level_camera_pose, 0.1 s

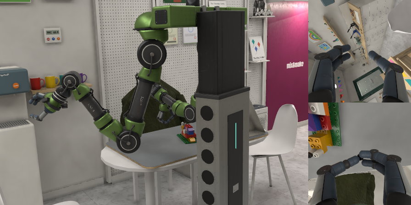R 54 583 2164, -2 100 9, -91 2 -42, 1, tips 0 -9 129, 12 8 131, -12 11 131. L -537 310 1480, -86 29 42, 2 84 -54, 43, tips 0 31 145, 12 -29 146, -12 -29 146. Base. Camera 1422, -1 20 98, 100 4 0
R513646791498600509409502458001t500500500i500500500m500500500 L366577620414529542502584446043t500500500i500500500m500500500 B500500500

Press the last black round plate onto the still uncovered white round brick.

R525644796503600503429505430000t500503498i500499499m500496498
